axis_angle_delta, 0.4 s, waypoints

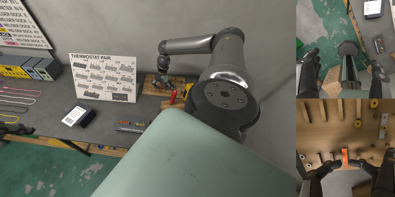R 393 -585 31, 0 -1 -100, -86 -50 1, 16, tips 0 -18 129, 23 100 132, 0 16 131, -23 100 131. L 398 102 402, 0 0 -100, 0 -100 0, 126, tips 0 76 145, 23 -74 147, 0 -74 147, -23 -74 147. Base. Head -52 52. Camera 100 -62 673, 38 -48 -79, -79 -62 0

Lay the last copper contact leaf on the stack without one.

right position: 0.0 0.0 -1.4; rotation: 0.34 -0.25 -0.91 0.5; gripper: 1.6; thumb: 0.0 0.0 0.0; index: 0.0 0.3 -0.3; middle: 0.0 0.0 0.0; ring: 0.0 0.3 -0.2
left position: 0.0 0.0 0.0; rotation: -0.67 -0.74 0.02 0.1
base: 0.0 0.0 0.0
